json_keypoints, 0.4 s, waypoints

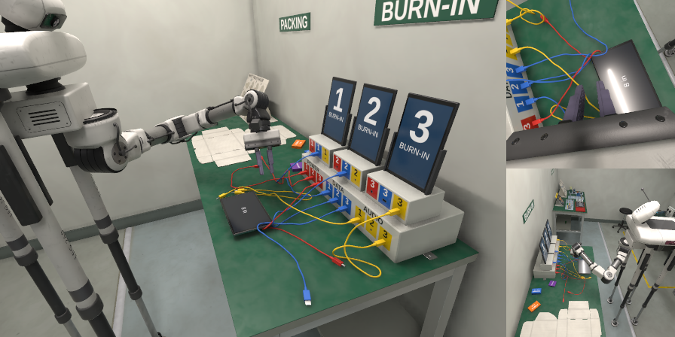R 681 -48 150, -8 -50 -86, -99 16 0, 21. Base. Camera 457 -784 546, 22 87 -45, 95 -29 -10
{"arm": {"points": [691.3, 11.6, 253.9, 701.6, -51.5, 150.3, 661.4, -44.9, 150.3]}, "base": [0.0, 0.0, 0.000]}

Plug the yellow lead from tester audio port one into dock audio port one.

{"arm": {"points": [670.6, 74.9, 217.9, 639.5, 19.6, 114.0, 612.1, 49.7, 114.2]}, "base": [0.2, 0.0, 0.000]}
